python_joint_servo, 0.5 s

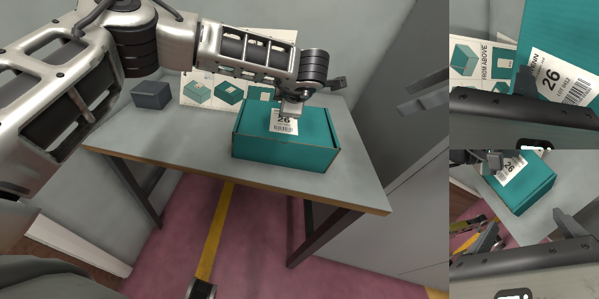R joints 82 54 -52 92 -78 90 -25, 504 -224 1056, 25 52 -82, 90 -44 0, 100. L joints 104 5 -109 79 -119 68 -2, 606 -17 948, 71 4 -71, -71 -4 -71, 0. Torso joints 339. Base. Head 17 45. Camera 118 24 1215, 68 21 -71, 29 -96 0
right.servo_j([1.425, 0.944, -0.903, 1.598, -1.367, 1.570, -0.434])
right.gripper.move(0.100)
left.servo_j([1.814, 0.092, -1.898, 1.376, -2.081, 1.183, -0.043])
left.gripper.move(0.000)
torso.move(0.339)
base.move(0.000, 0.000, 0.000)
head.move(0.297, 0.786)

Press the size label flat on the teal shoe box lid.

right.servo_j([1.427, 0.943, -0.903, 1.596, -1.367, 1.572, -0.434])
left.servo_j([1.982, 0.332, -1.866, 1.681, -1.997, 1.223, -0.087])
left.gripper.move(0.080)
torso.move(0.338)
